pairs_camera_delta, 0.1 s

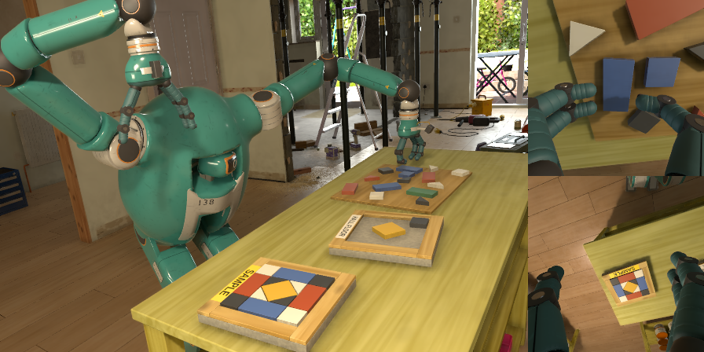R -215 -96 905, 10 95 28, 76 -26 59, 126, tips 0 -75 146, 12 74 147, -12 74 147. L 485 -47 1489, 10 96 28, -74 26 -62, 42, tips 0 30 129, 12 -29 131, -12 -29 131. Base. Camera 468, -10 -95 -28

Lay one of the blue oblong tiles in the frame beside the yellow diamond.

L: position x=+0 y=+4 z=+1 grip=-1 thumb thumb_x=+0 thumb_y=+0 thumb_z=+0 index index_x=+0 index_y=+0 index_z=+0 middle middle_x=+0 middle_y=+0 middle_z=+0 | base forward=+0 left=+0 turn_left=+0.0
